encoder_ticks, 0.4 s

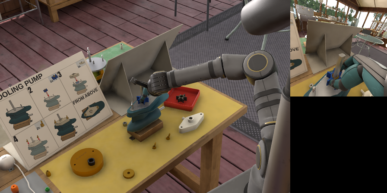R joints 37 58 70 96 72 -57 -48, 630 84 167, 38 34 -86, 65 -76 -1, 10, tips 13 23 105, 13 54 105, 6 37 54. Torso joints 585. Base. Camera -360 601 1013, 71 -37 -60, -51 -86 -6
2467,2710,2847,3144,2864,1403,1498,10,13,23,105,13,54,105,6,37,54,585,0,0,2048

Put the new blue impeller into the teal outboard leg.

2459,2721,2833,3142,2849,1408,1510,0,14,30,103,13,48,104,6,37,56,585,0,0,2048
